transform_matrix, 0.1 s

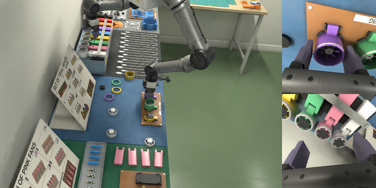R 150 -261 247, 0 -7 -100, -7 99 -7, 94. L 38 217 45, 0 0 -100, 63 78 0, 64. Base. Camera 1015 1210 1182, -52 -57 -64, -78 62 9
right matrix: -0.998 -0.070 0.004 0.150 -0.070 0.995 -0.074 -0.261 0.002 -0.074 -0.997 0.247; gripper: 0.094
left matrix: -0.776 0.631 -0.002 0.038 0.631 0.776 0.002 0.217 0.003 0.000 -1.000 0.045; gripper: 0.064
base: 0.000 0.000 0.000

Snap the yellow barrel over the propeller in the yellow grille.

left matrix: -0.776 0.631 -0.002 0.038 0.631 0.776 0.003 0.217 0.003 0.001 -1.000 0.057; gripper: 0.071
